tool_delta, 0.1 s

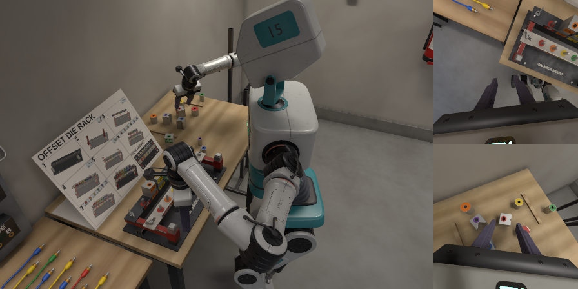R -186 916 1448, -26 88 41, 85 0 53, 58. L -103 812 634, 0 100 0, -13 0 99, 47. Base. Camera 1004, -1 63 77, 100 1 0

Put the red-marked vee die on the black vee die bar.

R500500505 B500500500
